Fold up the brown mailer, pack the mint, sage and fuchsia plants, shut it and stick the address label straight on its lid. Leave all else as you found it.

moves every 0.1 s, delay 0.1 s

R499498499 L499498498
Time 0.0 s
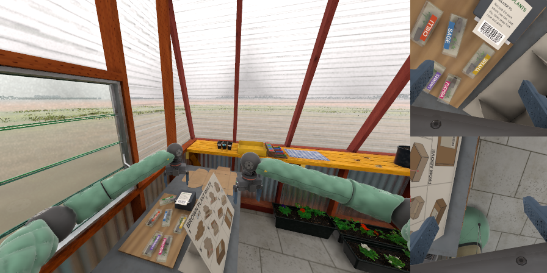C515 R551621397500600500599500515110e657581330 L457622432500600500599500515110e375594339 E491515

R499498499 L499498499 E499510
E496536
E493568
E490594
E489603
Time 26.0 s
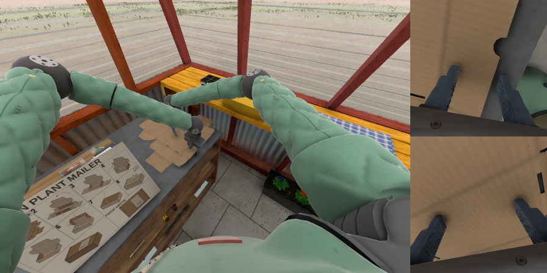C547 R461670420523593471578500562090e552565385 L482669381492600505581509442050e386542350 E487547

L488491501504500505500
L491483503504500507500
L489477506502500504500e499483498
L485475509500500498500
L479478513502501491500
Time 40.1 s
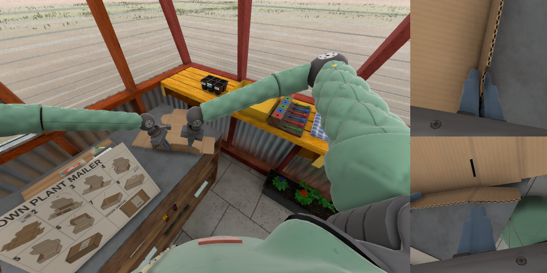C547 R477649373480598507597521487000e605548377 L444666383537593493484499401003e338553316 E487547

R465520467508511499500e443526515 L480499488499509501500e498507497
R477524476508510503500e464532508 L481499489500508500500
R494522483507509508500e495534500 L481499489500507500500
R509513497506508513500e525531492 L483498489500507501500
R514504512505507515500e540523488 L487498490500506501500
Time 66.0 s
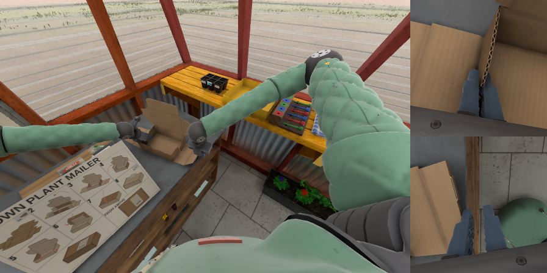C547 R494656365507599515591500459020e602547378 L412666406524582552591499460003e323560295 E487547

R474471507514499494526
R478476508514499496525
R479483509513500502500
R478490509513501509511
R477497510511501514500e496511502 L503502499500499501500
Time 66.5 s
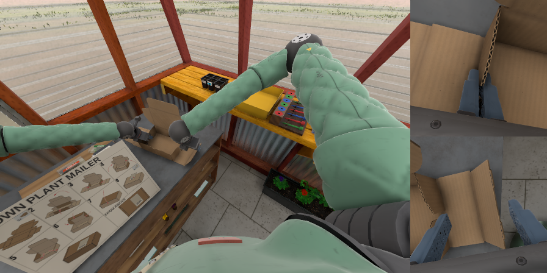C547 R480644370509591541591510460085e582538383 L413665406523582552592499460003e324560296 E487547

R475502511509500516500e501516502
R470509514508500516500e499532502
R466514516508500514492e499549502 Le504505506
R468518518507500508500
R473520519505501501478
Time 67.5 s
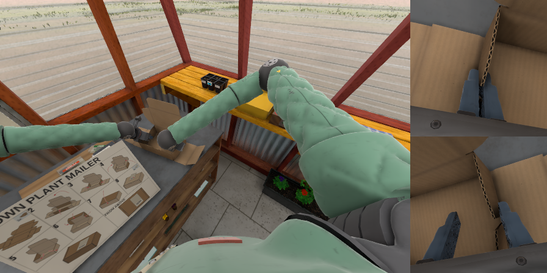C547 R460660386507584554590517461034e564555386 L413665406523582552592500461003e324561295 E487547

R510507501498501487484
R511502498498500490500
R511500496497500493491
R507498496
R503500498
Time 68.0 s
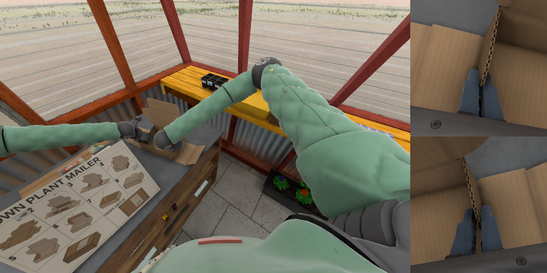C547 R465662385521584550592501460009e560555386 L413665406523582552592500460003e324561295 E487547

R501503499
R501505499
hold
R501500499500500500503
R501499500500500500503
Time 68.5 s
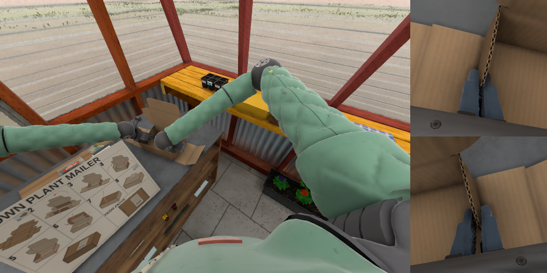C547 R465664385521584550592501460009e560556386 L413665406523582552592500460003e324561295 E487547

R501499499500500500496
hold
hold
hold
R504494509e501495500
R507490517500499500495
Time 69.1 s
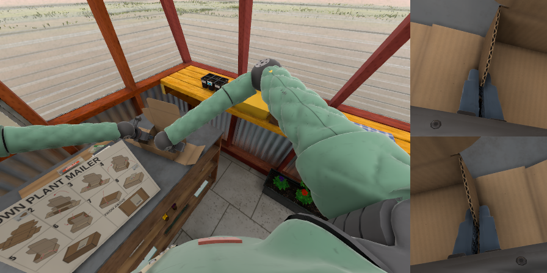C547 R465664385521584550592501460005e560556386 L413665406523582552592500460003e324561295 E487547

R506492513
hold
hold
hold
hold
R500500496
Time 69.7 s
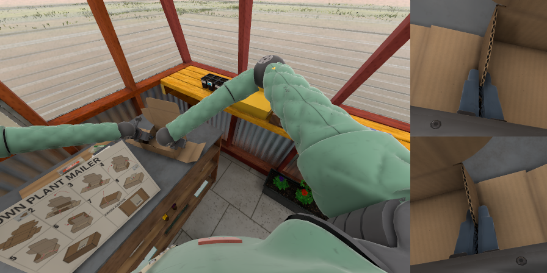C547 R467662389522584550592499461002e562553386 L413666406522582553593499462003e324561296 E487547

R498502492 L500502498500502501510
R498502493 L500502498500501500500
hold
hold
L501501499
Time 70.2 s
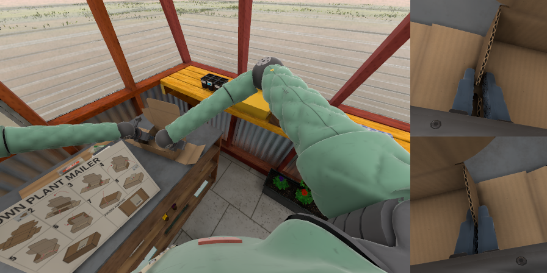C547 R466663387522584550592500460002e560555386 L413666406523582552592499461013e324561296 E487547

R500497499498499501500
R500496500496499502500
hold
hold
hold
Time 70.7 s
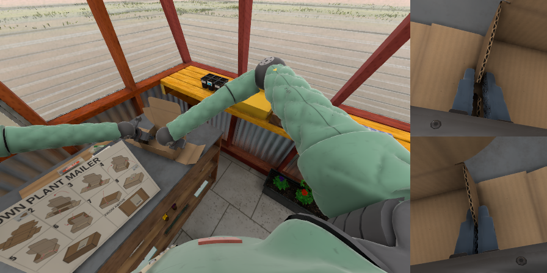C547 R466663388520586547592500460002e563555386 L413666406523583552592499461013e324561296 E487547

R500499499500499501500
R500498499499500501500
R501498500499500501500
hold
hold
hold
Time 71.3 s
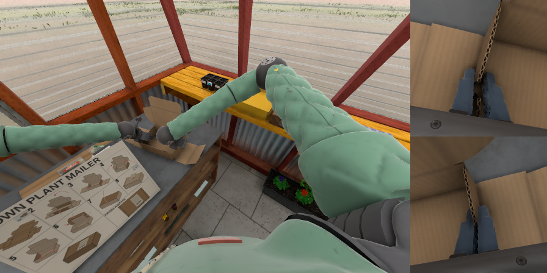C547 R466663388520587545592500460002e564555386 L413666406523583552592499461013e324561296 E487547

L501501499501500500487
hold
hold
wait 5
R501498499500500500522
hold
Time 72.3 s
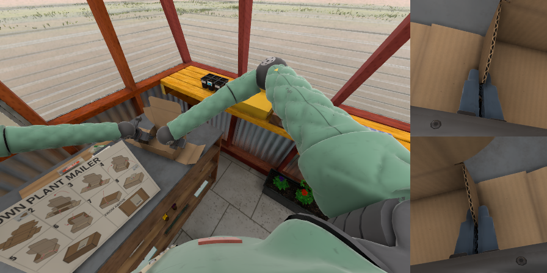C547 R466663388520587545592500460002e564555386 L413666406522583552592500461002e324561296 E487547

hold
hold
hold
hold
R499491494
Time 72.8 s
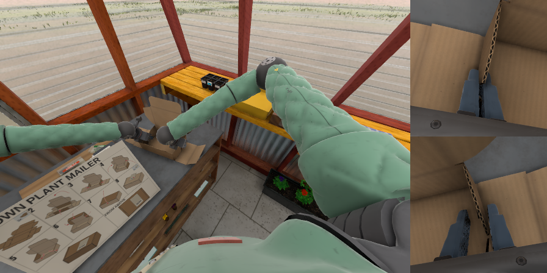C547 R466662388520587545592500460024e564555386 L413666406522583552592500461002e324561296 E487547

R494478485499499501500e494490501
R490468478e493486501
R489464475499499501500e492485500
R501469475495499502491e507489499
R522477476488500505500e538495498 Le502503504
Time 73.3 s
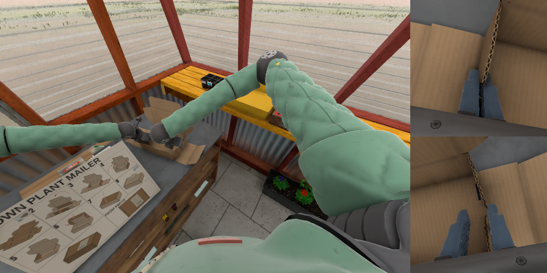C547 R462649378517588544592501462024e564546386 L413665406522583552592500461002e324560296 E487547

R539484478484500507500e560500494
R549492480484500507500e569505491
R552504481484500506500e570513486 L501501498
R550508484485500506500e567512483 L500500499502500499500
R547517485486500505500
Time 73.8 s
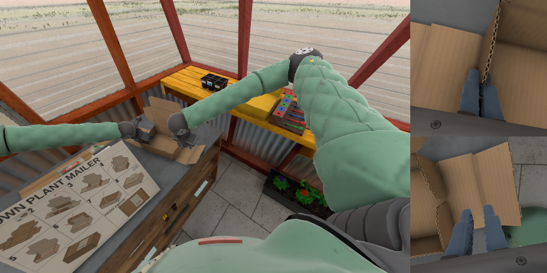C547 R481644368507598521592501462015e592546381 L413665406522582552592500461003e323560296 E487547

R546521489486500505500
R535521492489500504500
R517510496
hold
hold
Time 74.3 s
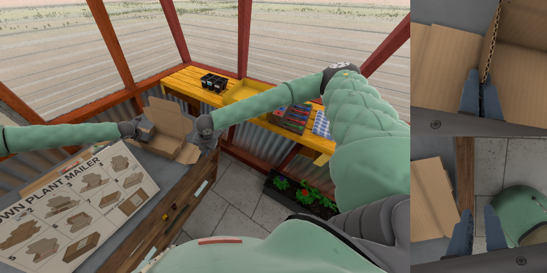C547 R499653363499600501592501462015e617555371 L412665406522582552592500461002e323560296 E487547

hold
hold
R502517501e495510502
R501534503e492520503
R497532504502500499500e487520505
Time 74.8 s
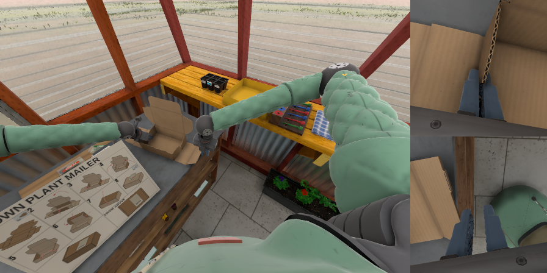C547 R500656363500600501592501462015e617556372 L412665406522582552592500461002e323560296 E487547

R493519504506500498500e480511508
R485502505509500497500e471501512
R478488505512500495515
R476478505514500494500
R477475504515500494522
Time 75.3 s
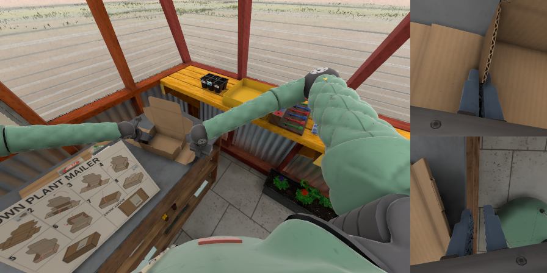C547 R493663367506599515592500462030e601558378 L412666406522582552592500461002e323560296 E487547

R479475505514500495500
R480476507514500496510e461486510
R479479508513500502500e472488507
R478482508512500508500
R487490505507500507500
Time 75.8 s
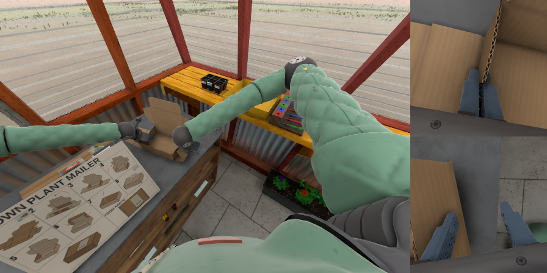C547 R482652370511592538592505462054e587552383 L412666406523582552592500461002e324560296 E487547

R495494502
hold
hold
R501500499
hold
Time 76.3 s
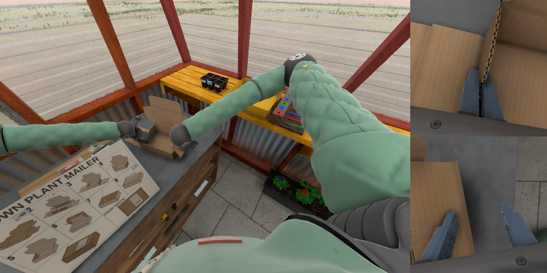C547 R479648372506590543592512462054e586551383 L412665406522582552592500461002e323560296 E487547

hold
R490497504503500507503
R478494509506500515500
R472498511507500518500e504518498
R472503511507500517500e499519499
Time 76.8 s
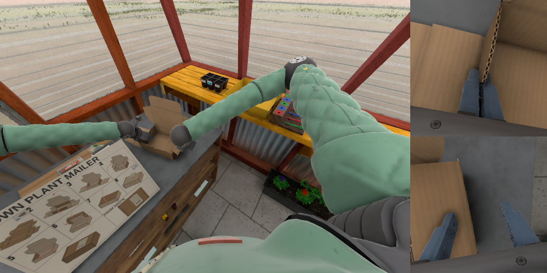C547 R472647374494587549589527463057e588554383 L412665406522582552592500461002e323560296 E487547

R474508512507500513500
R476512513505500508500
R482511514503501500500
R488514514501502492500
R495515513499502487500e465497505
